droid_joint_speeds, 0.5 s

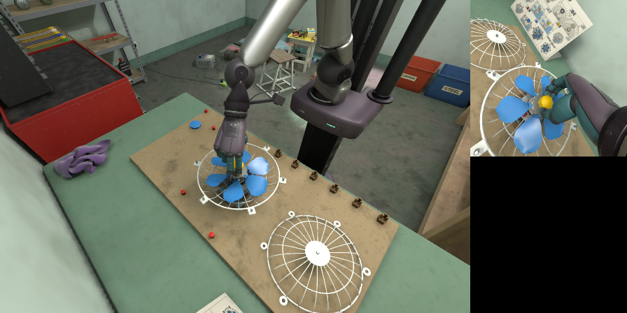R joints 28 22 20 109 38 28 -73, 534 -7 157, -1 0 -100, 85 52 -1, 24, tips 15 27 124, 24 65 125, 6 66 125, -11 43 56, -22 42 51. Torso joints 667. Base. Camera 796 262 626, -45 -48 -76, -70 71 -3

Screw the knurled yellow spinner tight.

[-1.23, -0.09, -1.13, 0.13, -0.66, -0.33, 1.65, 0.91, 0.000, 0.000, 0.000, 0.000, 0.000, 0.000, 0.000, 0.000, 0.000, 0.000, 0.000, 0.000, 0.000, 0.000, 0.000, 0.000, 0.000, 0.000, 0.000]
